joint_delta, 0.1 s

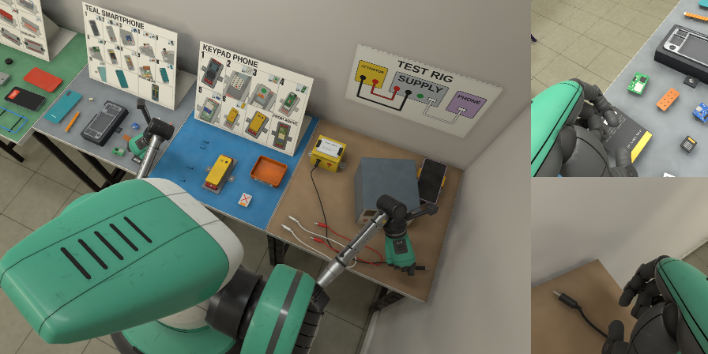R joints 16 1 23 94 -45 -115 117, 357 -472 874, 14 -22 -97, -88 -48 -2, 8, tips 18 30 107, 18 64 108, 6 43 74, -10 40 66, -21 39 60. L joints 9 19 4 98 -20 -108 139, 421 470 884, 44 28 -85, 75 -64 18, 13, tips 17 -27 106, 18 -67 108, 6 -43 75, -10 -40 66, -22 -39 60. Torso joints 343. Base. Camera -40 -230 1988, 40 20 -89, 38 -92 -4

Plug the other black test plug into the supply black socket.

R531504554440516512549500t500500501i500500500m500500500r500501500l500500500 L500500500501500499500501t500500500i500500500m500500500r500500500l500500500
